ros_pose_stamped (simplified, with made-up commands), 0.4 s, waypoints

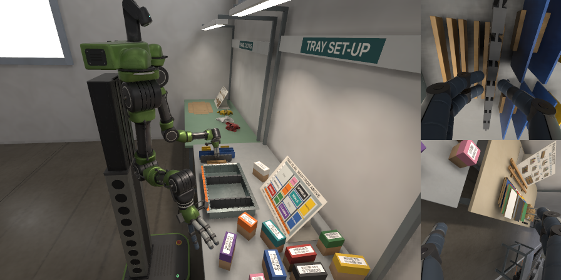R 299 -546 1135, 42 -65 -63, 35 -53 77, 126, tips 0 -75 146, 12 74 147, -12 74 147. L 479 420 925, 12 4 -99, -1 100 4, 19, tips 0 18 146, 12 -18 146, -12 -18 147. Base. Camera 257 -1029 1791, 10 89 -45, 99 -10 2
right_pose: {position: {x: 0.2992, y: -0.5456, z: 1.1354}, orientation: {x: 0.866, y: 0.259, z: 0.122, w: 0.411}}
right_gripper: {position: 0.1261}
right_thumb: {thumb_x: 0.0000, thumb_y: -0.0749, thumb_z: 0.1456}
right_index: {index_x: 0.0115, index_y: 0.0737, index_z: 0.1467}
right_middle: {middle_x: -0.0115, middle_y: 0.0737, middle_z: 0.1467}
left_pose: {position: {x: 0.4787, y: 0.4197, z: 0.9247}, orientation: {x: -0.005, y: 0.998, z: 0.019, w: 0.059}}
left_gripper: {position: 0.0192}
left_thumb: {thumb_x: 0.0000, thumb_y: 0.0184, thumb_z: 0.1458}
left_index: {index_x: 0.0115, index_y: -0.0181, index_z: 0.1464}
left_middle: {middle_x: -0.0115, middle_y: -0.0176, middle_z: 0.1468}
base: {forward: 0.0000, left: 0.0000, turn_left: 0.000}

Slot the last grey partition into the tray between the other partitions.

right_pose: {position: {x: 0.2991, y: -0.5459, z: 1.1354}, orientation: {x: 0.866, y: 0.259, z: 0.122, w: 0.410}}
right_thumb: {thumb_x: 0.0000, thumb_y: -0.0748, thumb_z: 0.1456}
right_index: {index_x: 0.0115, index_y: 0.0736, index_z: 0.1468}
right_middle: {middle_x: -0.0115, middle_y: 0.0736, middle_z: 0.1468}
left_pose: {position: {x: 0.4787, y: 0.4198, z: 0.9130}, orientation: {x: -0.005, y: 0.998, z: 0.019, w: 0.060}}
left_gripper: {position: 0.0049}
left_thumb: {thumb_x: 0.0000, thumb_y: 0.0134, thumb_z: 0.1459}
left_index: {index_x: 0.0115, index_y: -0.0113, index_z: 0.1464}
left_middle: {middle_x: -0.0115, middle_y: -0.0082, middle_z: 0.1469}
base: {forward: 0.0001, left: 0.0001, turn_left: 0.000}
